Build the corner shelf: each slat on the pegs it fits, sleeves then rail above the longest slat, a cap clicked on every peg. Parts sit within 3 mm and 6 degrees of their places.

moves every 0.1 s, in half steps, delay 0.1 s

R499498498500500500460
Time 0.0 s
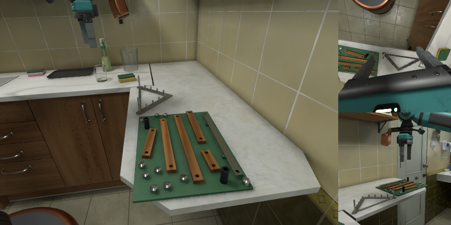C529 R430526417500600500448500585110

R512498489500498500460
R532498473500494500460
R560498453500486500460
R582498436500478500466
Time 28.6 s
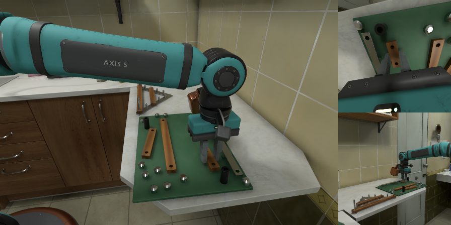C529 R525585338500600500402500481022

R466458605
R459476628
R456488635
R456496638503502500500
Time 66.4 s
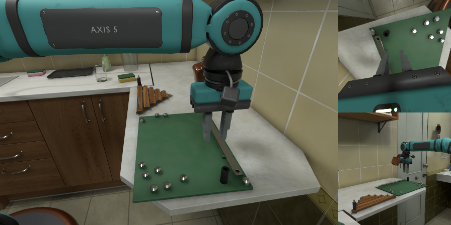C529 R527567327500600501401500488027

R514538465
hold
R500504497499498498500
hold
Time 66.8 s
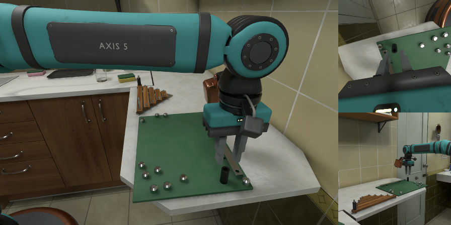C529 R530573321500600501401500488027

hold
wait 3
R495496504
hold
R495496504
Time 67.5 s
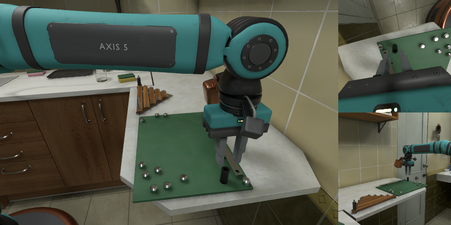C529 R530573321500600500401500487027

hold
hold
R496516501
R497534500
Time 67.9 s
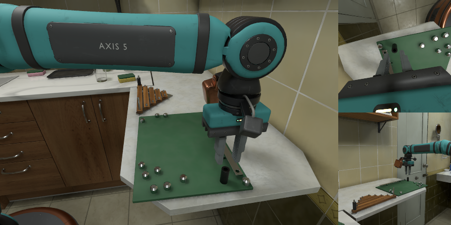C529 R530575321500600500401500487027

R497550500
R497554500
R496546501
R497534502
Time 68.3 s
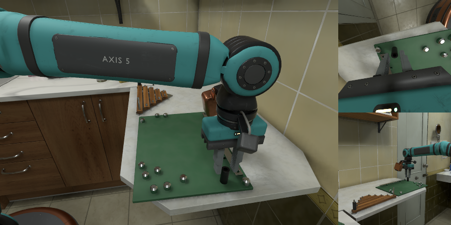C529 R530583321500600500401500487027

R498518501
R498508501
hold
hold
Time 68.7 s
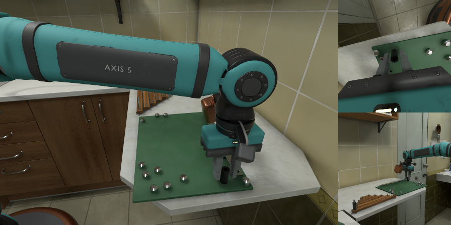C529 R530585321500600500401500487027

hold
R497496500500502500473
hold
hold
hold
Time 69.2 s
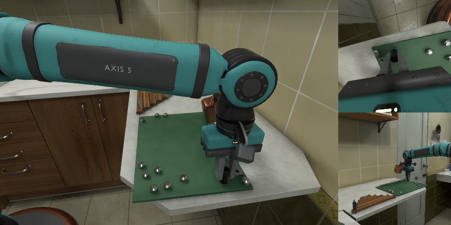C529 R530585321500600500401500488016

R498492501
R498470501
R497440502
R490406510
R481386522
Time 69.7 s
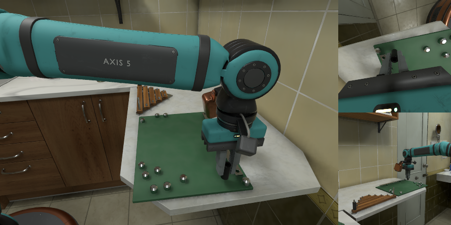C529 R530578322500600500401500488016

R460400553
R438430581
R422462606
R415482616
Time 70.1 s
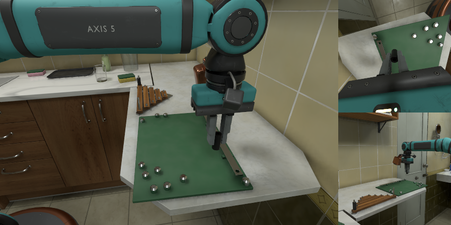C529 R522565333500600500401500488016

R413492620
R413496620
R413498620
R413498620
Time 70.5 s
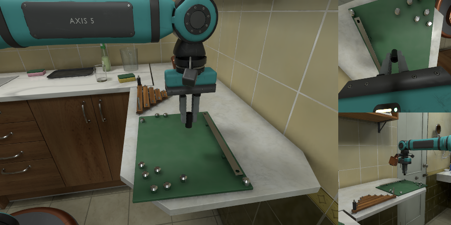C529 R508564353500600500401500488016

R413498620
R411498621
R410498620
R410498620
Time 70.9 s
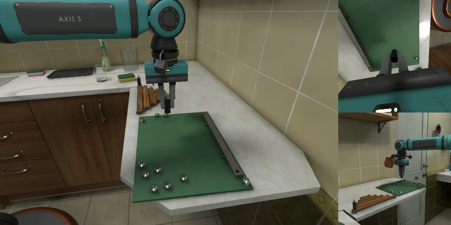C529 R494564373500600500401500488016

R411498619
R413498620
R413498620
R414498619
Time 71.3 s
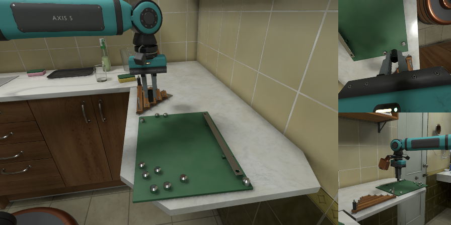C529 R480564393500600499401500488016

R423498605
R436498585
R461498554
R480498527
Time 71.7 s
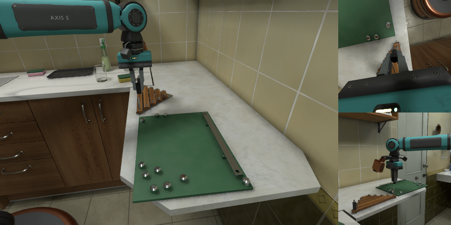C529 R469564409500600500401500488016

R493498508501498502500
hold
R497498500
hold
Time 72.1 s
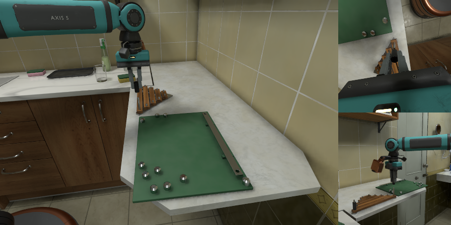C529 R468564409500600500401500487016

hold
R499498498
R500498497
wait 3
R499516498
R498532497
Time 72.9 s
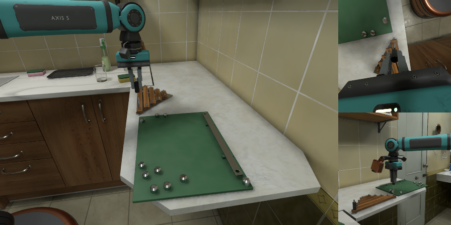C529 R468564409500600500401500487016

R498538497
R499536498500500497500
R497540500
R497550500
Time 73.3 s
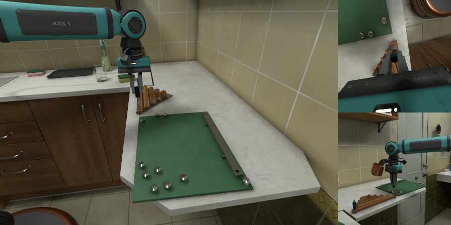C529 R468570409500600500401500487016

R499556498
R499556498
R499544498
R499530498
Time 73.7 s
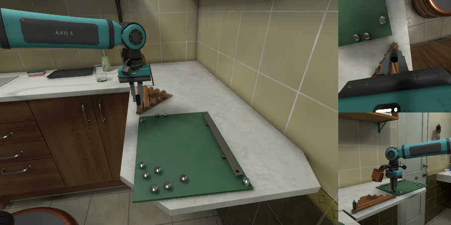C529 R468580409501600500401501487016

R499516498
hold
hold
hold
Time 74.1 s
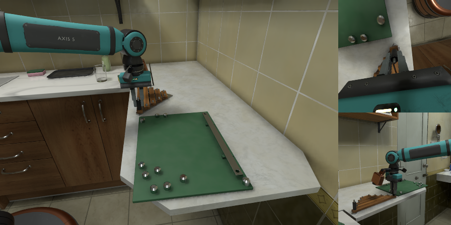C529 R468583409501600500401501487016

R497498500500500500511
hold
hold
R499498498
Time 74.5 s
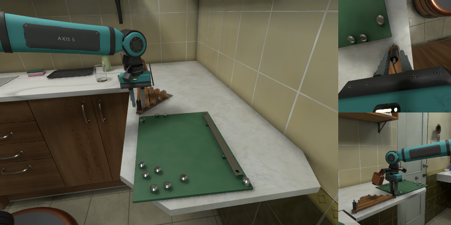C529 R468583409501600500401501487027

R499494498
R499474498
R499446498
R500412497
R508394491
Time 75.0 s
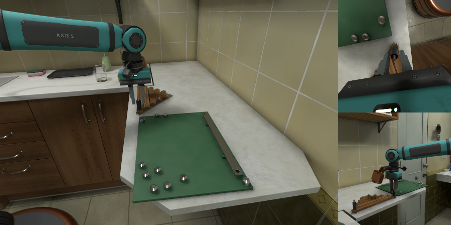C529 R468576409501600500401501487027

R538410471500502500500
R570440447
R597472430
R606488421
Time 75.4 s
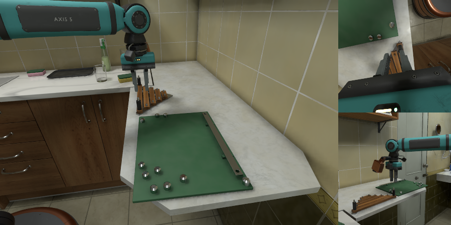C529 R478564402500600500401500488027

R609496419
R609498419
R609498419500502500500
R609498419
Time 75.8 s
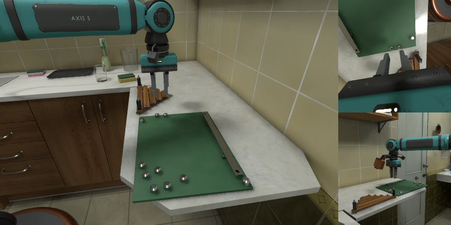C529 R496564389500600501401500488027

R609498419
R610498420
R610498420
R610500420497502500500
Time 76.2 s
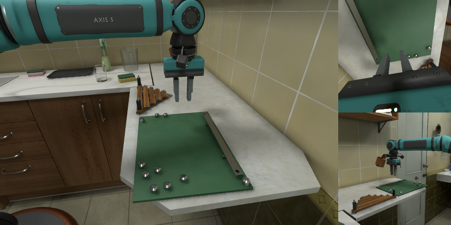C529 R514564376500600501401500489027

R607506420
R601514425
R580530440
R554542459
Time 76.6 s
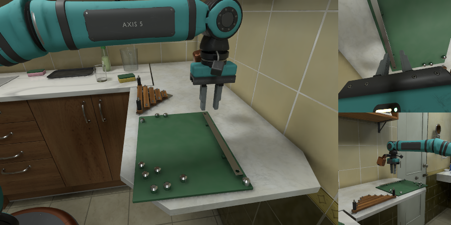C529 R532566363499600501401499489027

R528534477
hold
hold
hold
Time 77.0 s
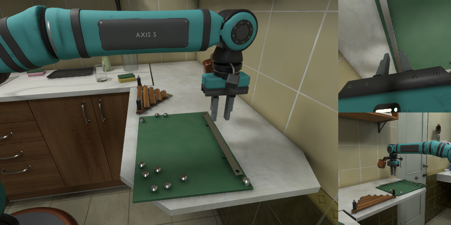C529 R535571360500600500401500489027

R498498501
hold
hold
hold
R497496502
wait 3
R497522502
R498546501
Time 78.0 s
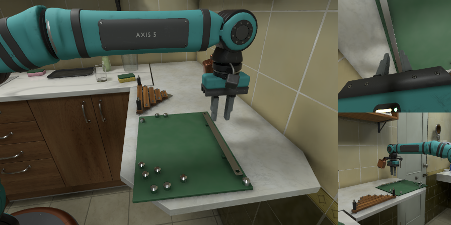C529 R535571361500600500401500489027

R498568501
R497572500
R496562501
R496546501
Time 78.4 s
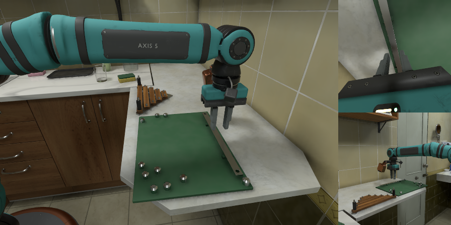C529 R536582361499600500401499489027

R496526501
hold
R497502500
hold
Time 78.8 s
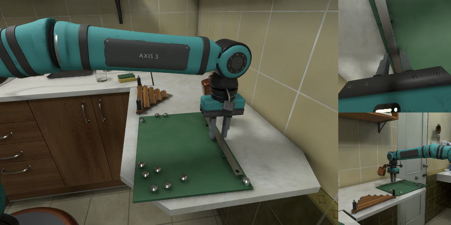C529 R535587361500600500401500489027

hold
hold
R498498501502500499473
hold
hold
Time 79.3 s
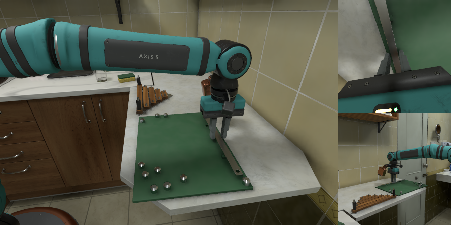C529 R535587361500600501401500489018

hold
R497482500
R497454500
R490422507
R478394521
